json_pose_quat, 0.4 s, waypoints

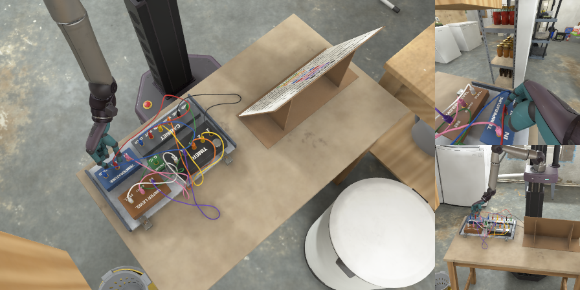R 384 -470 63, 60 2 -80, 1 -100 -2, 9, tips 15 30 124, 15 64 125, 6 43 74, -10 40 66, -21 39 60. Base. Camera 930 -433 1149, -33 21 -92, 63 77 -5
{"arm": {"position": [0.384, -0.470, 0.063], "rotation": [0.009, -0.949, -0.004, -0.314], "gripper": 0.009, "thumb": [0.015, 0.030, 0.124], "index": [0.015, 0.064, 0.125], "middle": [0.006, 0.043, 0.074], "ring": [-0.010, 0.040, 0.066], "little": [-0.021, 0.039, 0.060]}, "base": [0.000, 0.000, 0.000]}

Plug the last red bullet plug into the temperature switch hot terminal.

{"arm": {"position": [0.384, -0.470, 0.069], "rotation": [0.001, -0.945, -0.007, -0.326], "gripper": 0.008, "middle": [0.006, 0.044, 0.074]}}
